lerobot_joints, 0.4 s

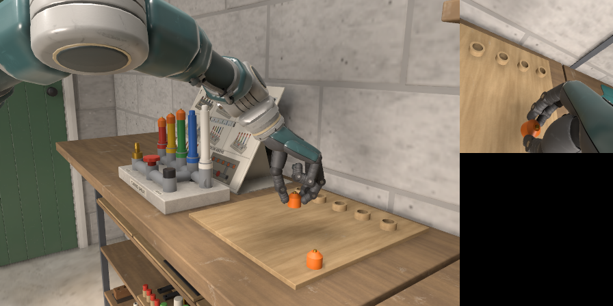R joints 69 144 -90 105 -114 57 -107, 33 -709 87, 0 0 -100, -14 -99 0, 18, tips 15 30 124, 24 63 125, 6 63 125, -10 40 58, -21 41 53. Torso joints 626. Base. Camera -563 -398 322, 93 -29 -23, -30 -95 0
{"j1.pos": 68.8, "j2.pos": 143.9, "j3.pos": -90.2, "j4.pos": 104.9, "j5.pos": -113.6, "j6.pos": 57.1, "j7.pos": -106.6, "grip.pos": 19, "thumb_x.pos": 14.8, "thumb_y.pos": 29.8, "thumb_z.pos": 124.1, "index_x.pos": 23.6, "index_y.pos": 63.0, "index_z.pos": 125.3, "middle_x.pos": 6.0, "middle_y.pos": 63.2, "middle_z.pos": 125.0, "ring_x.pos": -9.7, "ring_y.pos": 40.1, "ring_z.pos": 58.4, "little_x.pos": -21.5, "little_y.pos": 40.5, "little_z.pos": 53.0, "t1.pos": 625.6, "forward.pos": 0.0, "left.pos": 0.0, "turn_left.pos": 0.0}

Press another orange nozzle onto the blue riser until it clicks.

{"j1.pos": 63.0, "j2.pos": 138.3, "j3.pos": -75.4, "j4.pos": 102.9, "j5.pos": -106.3, "j6.pos": 65.0, "j7.pos": -110.6, "grip.pos": 3, "thumb_x.pos": 15.8, "thumb_y.pos": 39.7, "thumb_z.pos": 121.1, "index_x.pos": 22.7, "index_y.pos": 57.6, "index_z.pos": 123.6, "middle_x.pos": 5.9, "middle_y.pos": 59.4, "middle_z.pos": 123.1, "ring_x.pos": -9.8, "ring_y.pos": 40.8, "ring_z.pos": 57.1, "little_x.pos": -21.4, "little_y.pos": 41.2, "little_z.pos": 51.6, "t1.pos": 625.3, "forward.pos": -0.1, "left.pos": 0.0, "turn_left.pos": 0.0}
